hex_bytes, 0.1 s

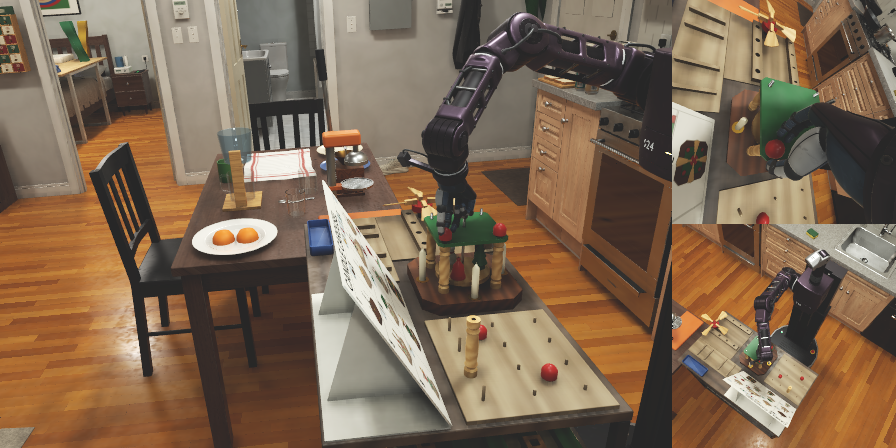R 192 446 963, -14 97 -21, 52 25 82, 33, tips 13 17 104, 20 63 105, 5 62 105, -8 34 56, -18 33 50. Base. Camera 617, -2 40 91, 100 5 0

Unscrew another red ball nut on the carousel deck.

7FF802806800800800960800800800800800800800800800800800800800800800800800800
